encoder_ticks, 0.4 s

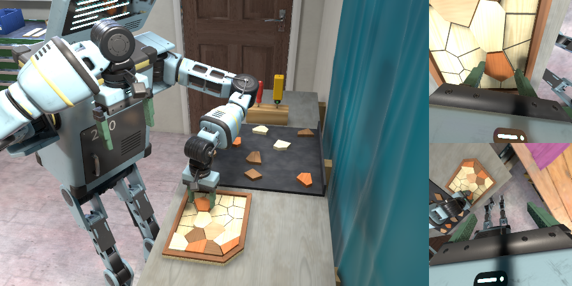R joints 130 35 -77 97 -63 113 -109, 399 -167 446, 0 0 -100, 0 -100 0, 110. L joints 91 28 -100 112 73 -80 11, 372 86 39, 0 0 -100, -96 -26 1, 64. Torso joints 492. Base. Camera 998 -584 877, -54 64 -55, 78 63 -3
3530,2447,1169,3155,1335,3336,803,110,3080,2372,912,3322,2884,1143,2176,64,492,0,0,2048

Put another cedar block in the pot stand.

3530,2447,1169,3155,1335,3336,803,110,3076,2369,911,3317,2880,1146,2175,59,492,0,0,2048
